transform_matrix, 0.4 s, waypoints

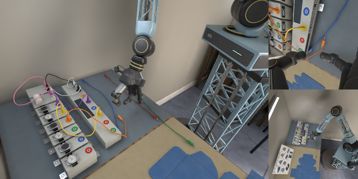R 657 134 106, 34 27 -90, -69 -58 -44, 37, tips 0 -32 157, 30 124 157, 0 28 160, -30 125 157. Base. Camera 756 661 612, -22 -76 -61, -97 21 9
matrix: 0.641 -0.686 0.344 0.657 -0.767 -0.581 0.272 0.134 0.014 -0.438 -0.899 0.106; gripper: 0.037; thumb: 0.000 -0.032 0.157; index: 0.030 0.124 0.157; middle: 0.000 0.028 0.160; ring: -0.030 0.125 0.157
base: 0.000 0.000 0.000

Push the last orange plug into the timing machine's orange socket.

matrix: 0.713 -0.663 0.228 0.657 -0.700 -0.685 0.202 0.132 0.022 -0.303 -0.953 0.092; gripper: 0.028; thumb: 0.000 -0.026 0.158; index: 0.030 0.125 0.157; middle: 0.000 0.024 0.159; ring: -0.030 0.125 0.156
base: 0.000 0.000 -0.001
